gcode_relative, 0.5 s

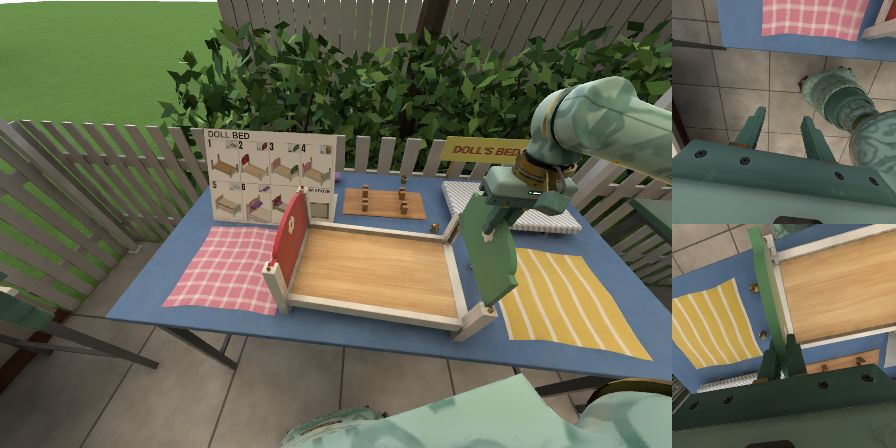R 353 -386 1051, 0 0 -100, 39 92 0, 10. L 338 333 1102, -1 1 -100, -48 -88 0, 50. Base. Head -14 47. Camera 143 -19 1376, 66 -16 -73, -24 -97 0

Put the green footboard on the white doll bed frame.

T1 G91 G1 X-0.6 Y0.0 Z-78.9 A0.0 B0.0 C0.0 S0.0
